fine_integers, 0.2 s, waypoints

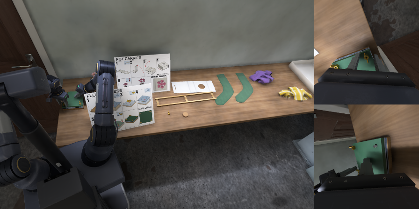R 582 -135 57, 34 67 -66, -30 -58 -76, 0. L 546 -40 60, 0 0 -100, 71 71 0, 43. Base. Camera -431 -160 1172, 50 -34 -79, -46 -88 9
58217,-13527,5729,-22334,5375,-2441,0,54581,-3955,6012,11977,29002,-49,4302,0,0,0

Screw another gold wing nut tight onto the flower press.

58203,-13573,5534,-22374,5405,-2439,12,54586,-4007,6023,9014,30065,-39,4302,-4,-17,2
